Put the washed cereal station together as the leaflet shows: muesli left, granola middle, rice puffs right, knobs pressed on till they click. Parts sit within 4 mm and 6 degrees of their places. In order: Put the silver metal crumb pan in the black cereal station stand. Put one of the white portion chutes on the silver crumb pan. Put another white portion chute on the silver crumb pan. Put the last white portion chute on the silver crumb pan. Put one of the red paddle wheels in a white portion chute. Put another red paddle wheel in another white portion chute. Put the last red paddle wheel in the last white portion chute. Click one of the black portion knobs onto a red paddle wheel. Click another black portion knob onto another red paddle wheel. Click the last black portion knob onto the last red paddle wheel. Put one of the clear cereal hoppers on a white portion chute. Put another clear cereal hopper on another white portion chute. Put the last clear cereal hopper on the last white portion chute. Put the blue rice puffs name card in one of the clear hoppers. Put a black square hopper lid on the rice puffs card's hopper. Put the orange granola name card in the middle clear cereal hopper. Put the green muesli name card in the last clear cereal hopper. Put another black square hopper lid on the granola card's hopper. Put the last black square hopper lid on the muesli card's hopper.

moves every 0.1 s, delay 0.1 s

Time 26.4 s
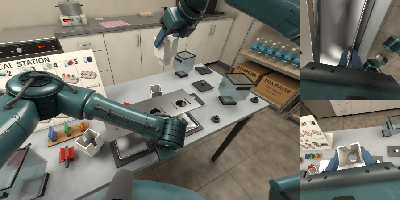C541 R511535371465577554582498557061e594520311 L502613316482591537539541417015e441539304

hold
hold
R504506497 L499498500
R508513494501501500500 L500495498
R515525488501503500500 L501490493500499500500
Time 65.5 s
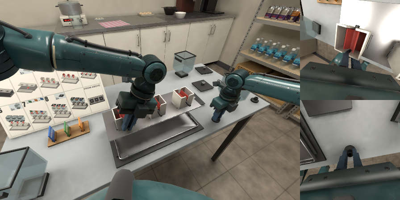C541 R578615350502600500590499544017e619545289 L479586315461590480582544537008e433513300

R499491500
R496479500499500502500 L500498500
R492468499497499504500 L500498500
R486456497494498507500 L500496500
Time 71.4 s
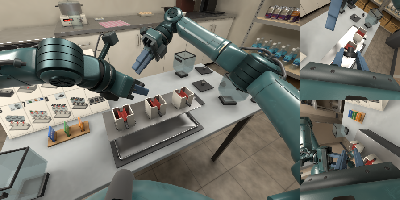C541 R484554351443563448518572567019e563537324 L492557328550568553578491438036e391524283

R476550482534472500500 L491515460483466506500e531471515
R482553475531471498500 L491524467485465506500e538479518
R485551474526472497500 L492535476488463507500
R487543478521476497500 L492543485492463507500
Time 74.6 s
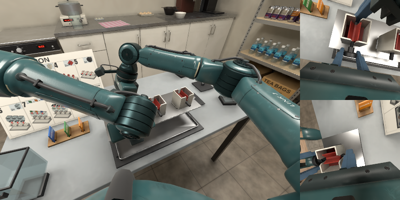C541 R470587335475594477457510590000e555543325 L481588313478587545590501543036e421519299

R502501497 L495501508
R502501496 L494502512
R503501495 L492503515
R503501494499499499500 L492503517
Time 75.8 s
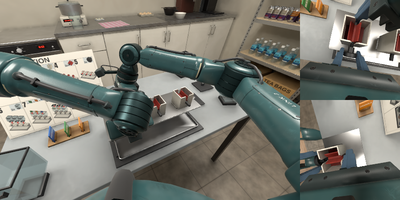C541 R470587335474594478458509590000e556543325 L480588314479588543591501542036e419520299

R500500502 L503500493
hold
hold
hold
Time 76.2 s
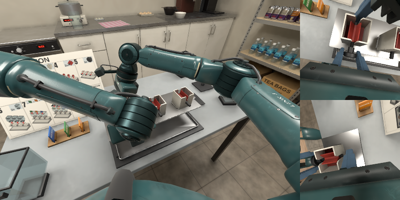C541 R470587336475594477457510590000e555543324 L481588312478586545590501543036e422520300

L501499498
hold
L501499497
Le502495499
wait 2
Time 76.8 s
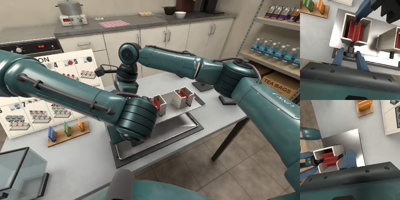C541 R470587336475594477457510590000e555543324 L481587312478586545590501543036e422519299

hold
R499495500
R499488500 L500499499
R500478501e498486501 L500499500
R502470502500501500500e500481501 L499500502
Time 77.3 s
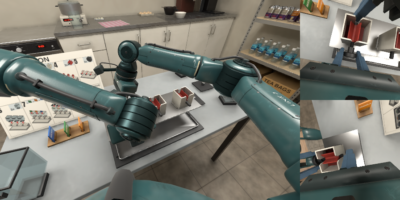C541 R469585336475594477457510590000e555542324 L481587312478586545590501543036e422518299

R508462504501503499500 L498500503
R517457507501506497532 L498500503500500500514
R529455509501511496500 L499499502
R539457511502514495500 L500498500
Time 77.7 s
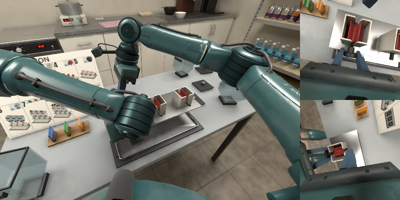C541 R473570338476595479462510592000e556533325 L481587313478587545590501543036e421518299

R548464513503516495500e536476493
R553471515503517495500 L500498499
R560480517503519495500 L501497499
R562489517503518495500 L502494497
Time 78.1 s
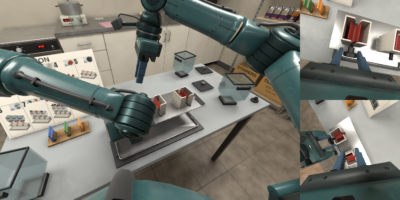C541 R492554343478597489485508599032e571524322 L481587313478587544590501543047e421518299

R565495518504518496500 L503487494
R567498519504519496500e546499479 L503479490
R567500518504519496500e542498477 L499469488499501500500
R566500518504518497500 L494461488497502499500
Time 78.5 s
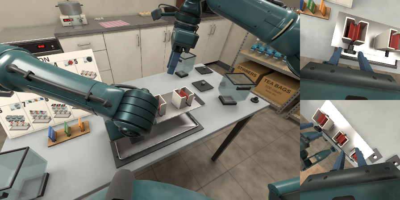C541 R519551351482598500513502599032e590523315 L482582311478587545590501543050e422515298

R566499519505518498500 L486454490495503499500
R565499519505518499500 L479451492494504499500
R567499519505519499500 L472450493493504498500e461479472
R567499518505519499500 L467453493493505498500e458477464
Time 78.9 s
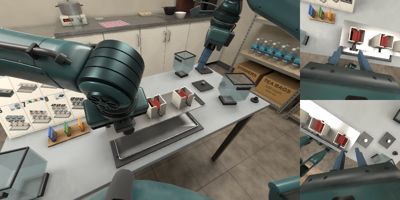C541 R547550359486598511538495592032e605525304 L476563307481590540592502539050e412507292

R567498519506519499500 L460462491493505498500e455488462
R567499519506519500500 L454474490492505498500e453503463
R567499519506519501500 L446486490492505498500
R566499518506518502500 L441495489493505498500
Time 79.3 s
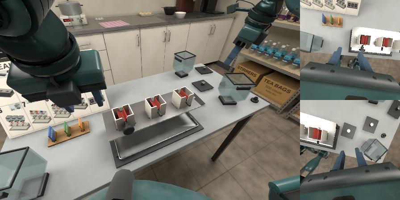C541 R576550367491597522562489577032e615527295 L460547303487594531595502532050e393503277

R567498519506518502500 L438500487493505498500
R565498518506518502500e506500491 L439501487493505499500
R563503518507518503500e506499490 L445501489494505499500
R558510517508518503500 L453501491494504498500
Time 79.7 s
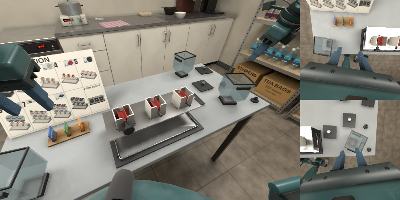C541 R604549374494595532581486557032e619528289 L435545298493597522597502524050e373515256

R551523515508517504500 L466501494496502499500
R544536514507517504500 L478500496497501500500
R536548512507518505500 L490500498
R530557511508518505500
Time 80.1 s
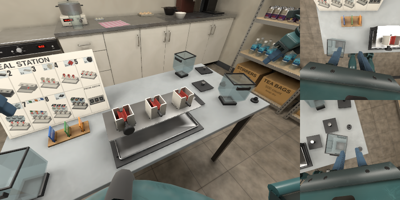C541 R626558380498591542593486534032e622531285 L420545295496599517598500519050e367522244

R527561509508517506500
R525560509508516507500
R523555508508515507500
R519546507507512505500
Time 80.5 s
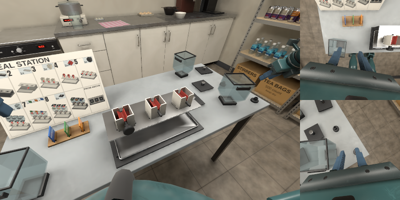C541 R638583384503586552599492508032e624538282 L419546295496599516598501520050e367522243

R513534505505509504500
R508522504503506503500
R504510502
hold
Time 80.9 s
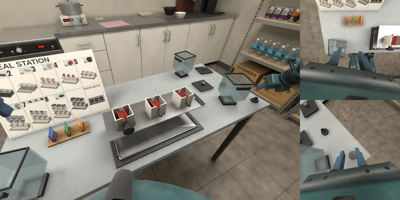C541 R645598387505582558600498494032e623542283 L419546295496599516598501520050e367522243

hold
hold
hold
R500507500
R500514499
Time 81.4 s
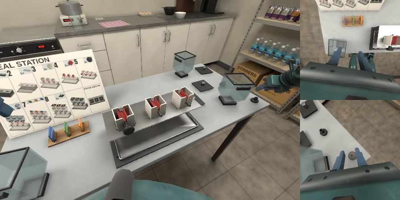C541 R645599387505582558600499493032e623542283 L419546295496599516598501520050e367522243

R500523498
R501527498499499500500
R500526499e496506507
R500520499
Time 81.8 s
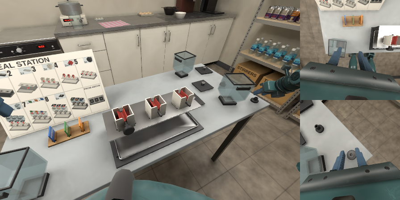C541 R645607386505582557600499494032e622545284 L419546295496599516598501520050e367522243

R500513500
R501509499
R500504500
hold
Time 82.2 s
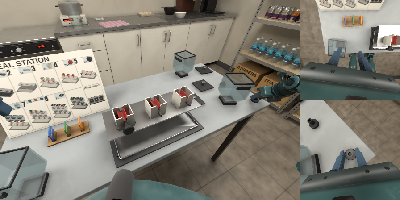C541 R645613386504582557600499494032e621546286 L419545295496599516598501520050e367522243

R500502500
R500502500500500500481
hold
hold
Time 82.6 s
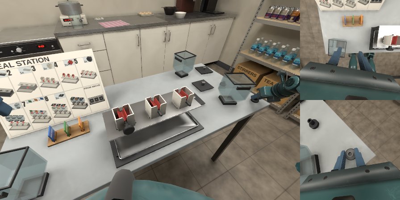C541 R645613386504582558600499494022e621546286 L419545295496599516598501520050e367522243

L500500501
hold
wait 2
R501498500 L507499504501504498512
R500492499499500500500 L516499509503508496500
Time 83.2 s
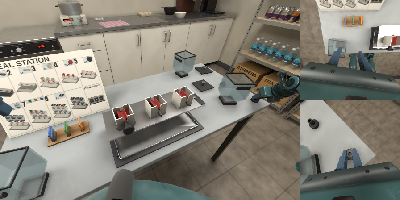C541 R645613386504582558600499494016e621546286 L419545295496599516598501520050e367522243

R497480499499500501500 L529499516507514493500e503497510
R493468498498498502500 L541498523510519491500e505495516
R486456497497496505500 L552497529513524490500
R482448495495495507500 L560496534517527489500
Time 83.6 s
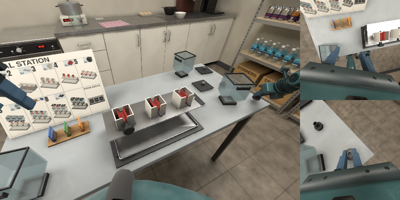C541 R644606386503583556600500495016e622543284 L430545301508597524600491501062e369521248

R477442493494494509500 L563495535520528489500
R474439492494493510500 L563494535522528489500
R472440491494492511500 L562494535524526491500e514508530
R469442491493492511500 L562494535526525492500e516508530
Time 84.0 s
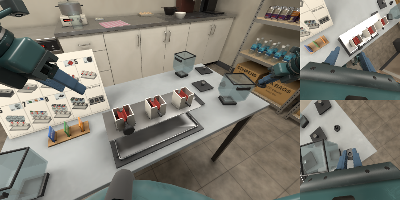C541 R635583383489586549599511502016e623538282 L456544315535585539589482459062e373523261

R463450489493492511500 L556494531525521493500
R456461487494492511500 L547494526522517495500
R447476484494492512500 L534495519517511496500
R441488481494493512500 L522497512511507497500
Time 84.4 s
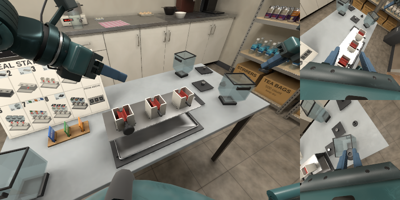C541 R620561378471587539596527511016e622533285 L479541328557565551570494429062e381526273

R435496479495493512500e505500490 L510499506
R432498478495492512500 L503499502502501500500
R432499478495492513500
R431500479495493513500
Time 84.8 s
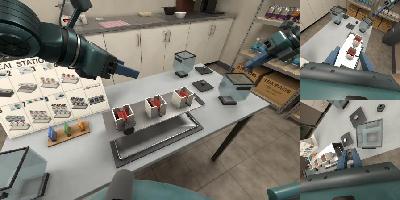C541 R594558370453584529588543518016e624534281 L485540331562558553565499424062e383528277

R432500479496493513500
R432500478496493513500
R432499478496493513500
R432499479496493513500e496502509
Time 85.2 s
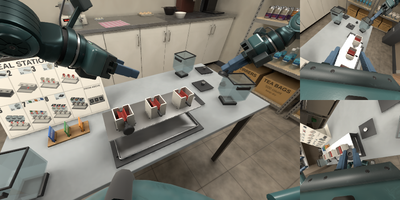C541 R566558360437575518577559523016e624535281 L485540331562558553565500424062e383528277

R432499479497494513500e495502512
R432499479497494513500e494503513
R434499479497494514500e491504516 L500501500
R433498479497494514500
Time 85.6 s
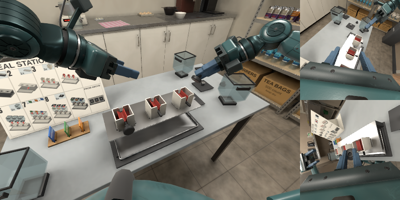C541 R537558351423563508563573526016e622537285 L485540331561558553566500424062e383528277

R433498479497495514500
R434498480497495513500
R442498482498495512500
R451498485499496511500e480508522
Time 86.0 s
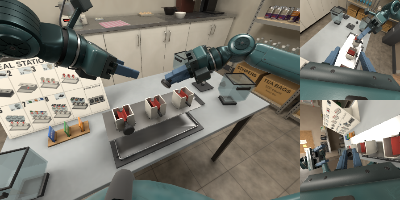C541 R509557342412547499545585527016e615540295 L485540331561558553566500424062e383528277

R464499489499498508500
R477499493499499505500
R490500497
R497500499
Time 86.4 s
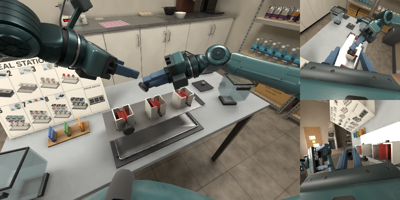C541 R493556337407537494534590528016e609543302 L485541331561558553566500424062e383528277

hold
hold
hold
B500497501
B501493504
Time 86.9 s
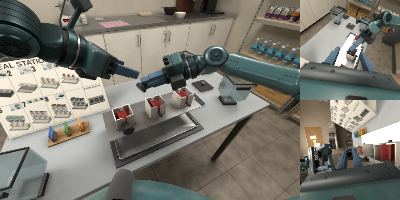C541 R492556336407536494533590528016e609543302 L485541331562558553566500424062e383528277

B501488508
B501483511
B501478513
B501474515
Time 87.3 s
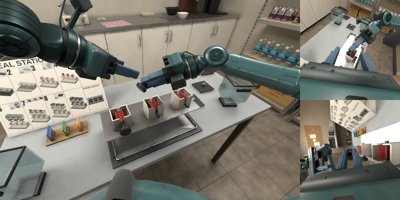C541 R492556337407536494533590528016e608543301 L485540331562558553566500424062e382528277

B502470518
B502467521
B503466522
B503464523
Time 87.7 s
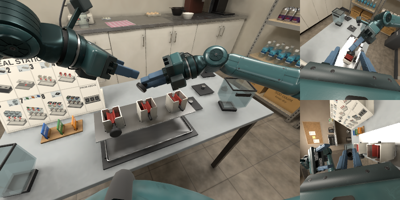C541 R492556337407536494533590528016e608543301 L485541331562558553566500424062e382528277

B503462523
B502462523
R500500500 B502463523
B503463523
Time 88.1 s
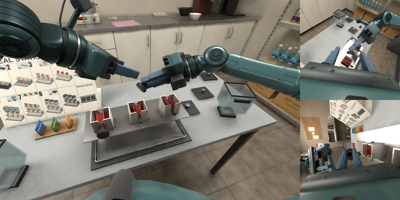C541 R492556337407536494533590528016e607543301 L485540331561558553566500424062e381528277

B503464522
B502467520
B502470519
B502474517
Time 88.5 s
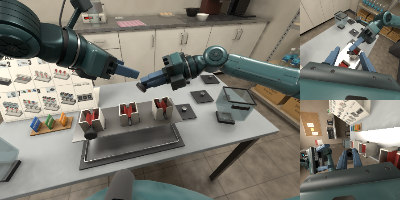C541 R492556337407536494533590528016e607543301 L485541331561558553566500424062e382528277

B501478514
B501482511
B501486508
B501491505
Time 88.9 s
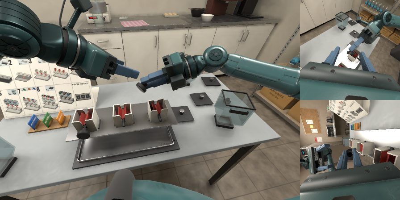C541 R492556337407536494533590528016e608543302 L485540331561558553566500424062e382528277

hold
hold
hold
hold
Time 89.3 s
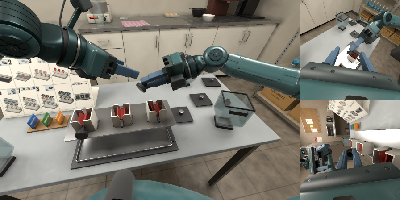C541 R492556337407536494533590528016e609543302 L485540331562558553566500424062e383528277

hold
L502505500
L504511501
L508520502500499499500
L510526502
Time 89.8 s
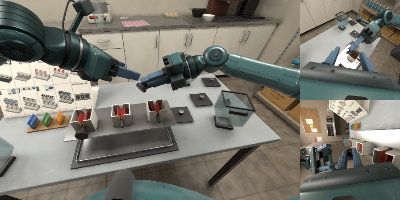C541 R492556337407536494533590528016e609543302 L486543331561558553566500424062e383529277

L512528502
L512528503500499500500
L512523506
L512518508
